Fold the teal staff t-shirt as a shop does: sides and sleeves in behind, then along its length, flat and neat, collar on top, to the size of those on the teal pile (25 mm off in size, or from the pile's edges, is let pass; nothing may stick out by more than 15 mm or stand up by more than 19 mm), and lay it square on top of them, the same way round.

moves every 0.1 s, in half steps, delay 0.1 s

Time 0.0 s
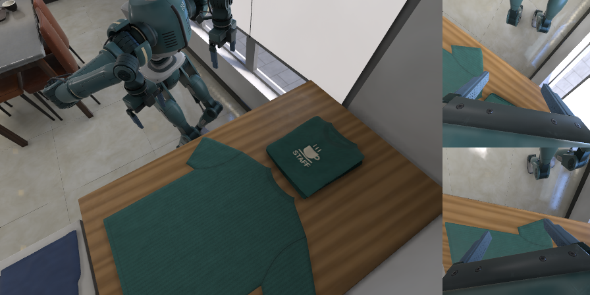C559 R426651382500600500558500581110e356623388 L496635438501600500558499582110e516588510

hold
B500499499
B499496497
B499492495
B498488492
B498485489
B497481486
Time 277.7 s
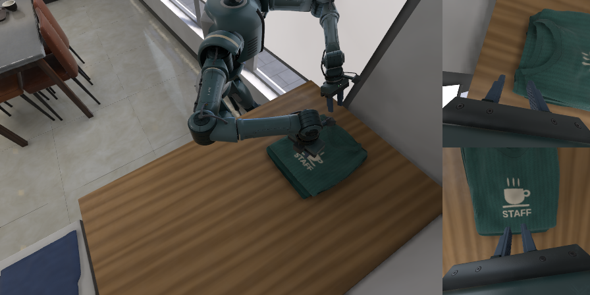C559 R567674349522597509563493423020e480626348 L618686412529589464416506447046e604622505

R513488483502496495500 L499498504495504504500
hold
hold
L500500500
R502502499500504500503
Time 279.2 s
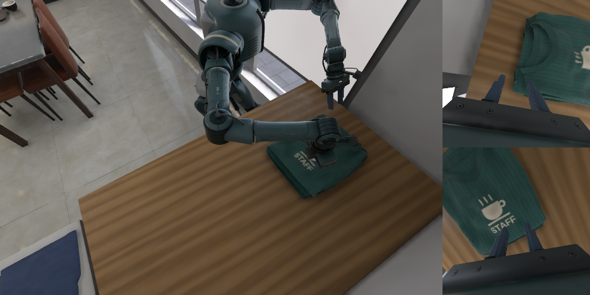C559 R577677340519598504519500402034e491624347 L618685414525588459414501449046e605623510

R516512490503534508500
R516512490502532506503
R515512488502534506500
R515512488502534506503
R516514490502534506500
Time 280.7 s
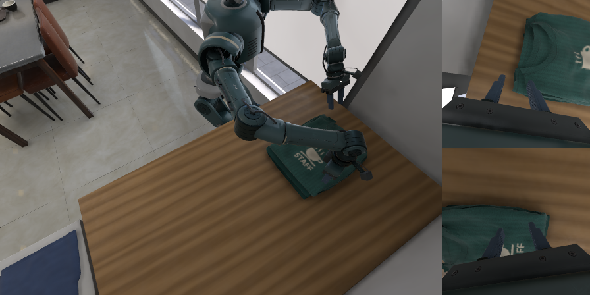C559 R590688332505600496429501429055e513625350 L618685414525588459414501449046e605624510

R516516492499532503500
R509510495499520503500
L500500500
hold
hold
R500502500
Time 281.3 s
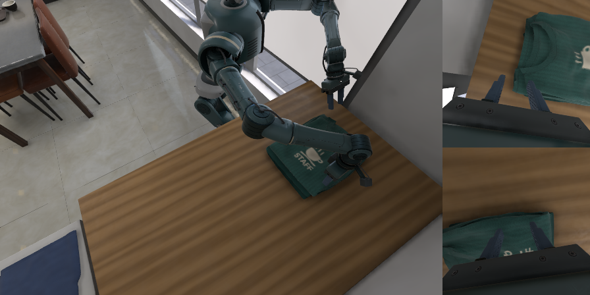C559 R593691330502600496417499444056e519627352 L618685414525588459414501449046e605624510

R502506499
R500512500
R500512500
R500512500
R500512500
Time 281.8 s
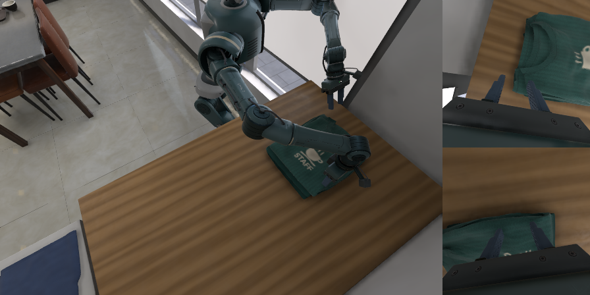C559 R593693330502600496417499444056e520627352 L618685414525588459414501449046e605624510

R500512500
R500510500
R500510500
R500512500
R500512500499500498500
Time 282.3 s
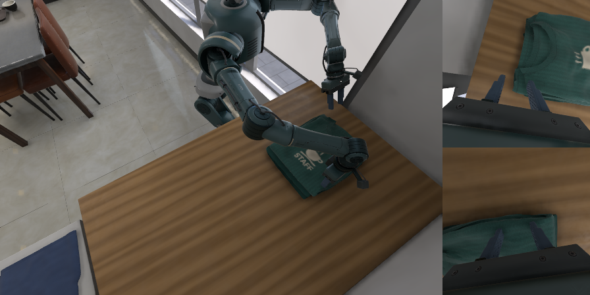C559 R593696330502600496418499443056e520629352 L618685414525588459414501449046e605624510

R500512500
R499512498
R500512500
R500510500
R500512500
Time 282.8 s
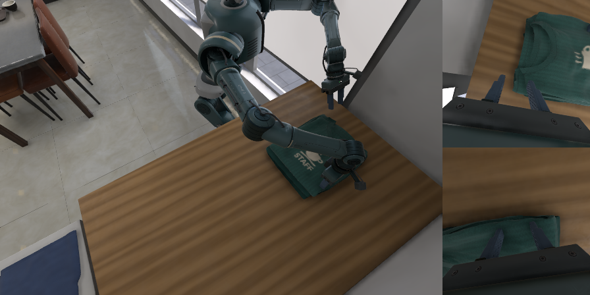C559 R593699330503600496418500443056e520630352 L618685414525588459414501449046e605624510

R500512500
R500512500
R500512500
R500512500
R499512498
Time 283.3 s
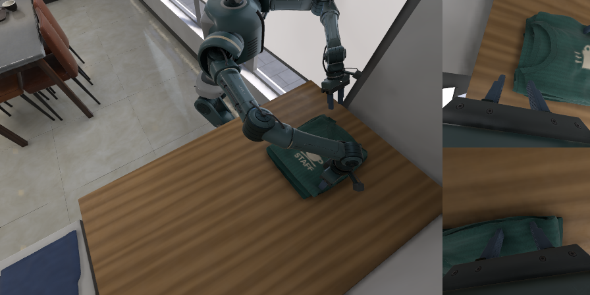C559 R593702330503600496418500443056e520631352 L618685414525588459414501449046e605624510

R499514498
R500516500
R500516500
R498518501
hold
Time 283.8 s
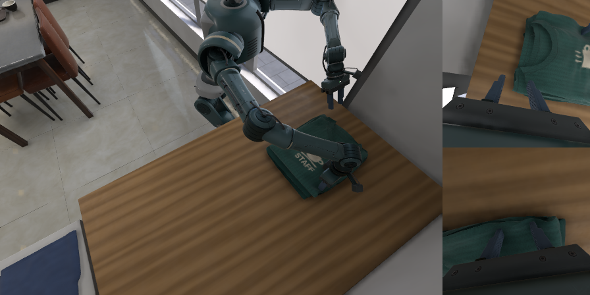C559 R593704330503600495417500444056e521632353 L618685414525588459414501449046e605624510

R497514499
R497514499
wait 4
R498494501
R496476501
R497466499
